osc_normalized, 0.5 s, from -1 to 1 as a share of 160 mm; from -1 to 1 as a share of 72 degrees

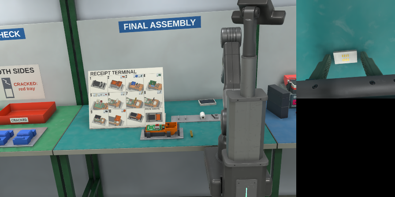R 558 -115 16, 0 0 -100, -95 -31 0, 62. Base. Camera -1277 261 840, 93 8 -36, 6 -100 -7

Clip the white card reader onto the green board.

[0.001, 0.003, -0.004, 0.001, 0.002, 0.000, 0.34, 0.000, 0.000, 0.000]
